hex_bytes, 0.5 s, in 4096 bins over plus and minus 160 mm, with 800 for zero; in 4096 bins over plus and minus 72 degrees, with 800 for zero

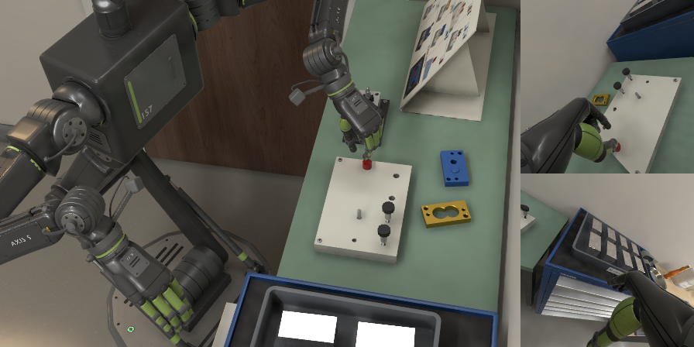R -279 1099 704, 0 100 0, 82 0 -57, 96, tips 15 -12 123, 21 106 124, 4 106 125, -13 107 122, -28 104 102. L 98 1201 1119, 3 100 -2, -71 3 71, 9, tips 15 -30 124, 15 -64 125, 7 -43 74, -10 -40 66, -21 -39 60. Base. Camera 1302, -7 74 66, 100 10 0

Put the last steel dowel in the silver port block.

7FC802801800800800000800800800800800800800800800800800800800800800BEA4A98677FA7FE7FBE8A800800800800800800800800800800800800800800800800800800
